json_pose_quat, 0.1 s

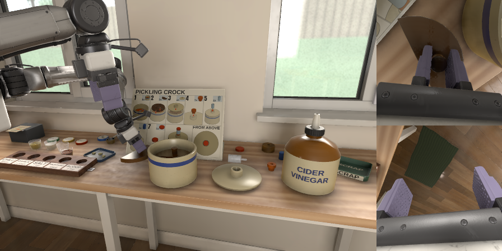R 613 -14 357, 6 8 -99, 72 -69 -1, 94. L 518 299 90, 33 29 -90, 65 -76 0, 23. Base. Camera 926 -468 466, -24 91 -33, 97 25 -3
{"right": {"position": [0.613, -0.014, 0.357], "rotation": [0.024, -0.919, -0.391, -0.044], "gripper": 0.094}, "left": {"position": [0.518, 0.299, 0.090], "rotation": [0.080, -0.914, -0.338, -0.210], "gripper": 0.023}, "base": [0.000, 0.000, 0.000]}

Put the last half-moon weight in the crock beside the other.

{"left": {"position": [0.497, 0.290, 0.128], "rotation": [0.063, -0.939, -0.261, -0.216], "gripper": 0.000}}
